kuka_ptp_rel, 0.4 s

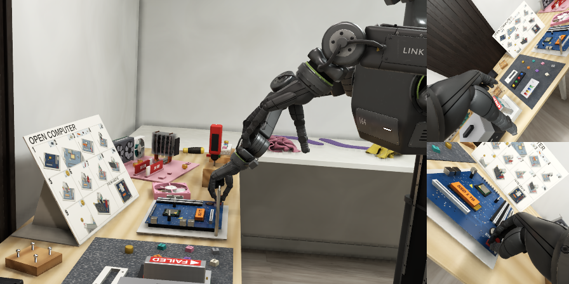R joints 61 72 -103 117 16 -53 93, 434 -316 47, 0 0 -100, 98 -21 0, 7, tips 12 30 103, 20 49 105, 5 49 106, -9 36 47, -18 35 43. L joints 131 74 -123 112 99 -56 6, 494 294 350, 0 0 -100, -87 50 0, 81, tips 13 10 103, 18 -89 104, 3 -90 105, -11 -90 102, -24 -88 86. Torso joints 748. Base. Camera 785 1065 513, -22 -95 -20, -98 21 6

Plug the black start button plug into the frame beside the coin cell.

R: PTP_REL {A1 -0.92, A2 -0.70, A3 -0.09, A4 -1.11, A5 -1.04, A6 0.57, A7 0.84}
R: GRIP(0.0)
L: PTP_REL {A1 -0.02, A2 -0.03, A3 -0.02, A4 0.02, A5 -0.04, A6 0.03, A7 0.05}
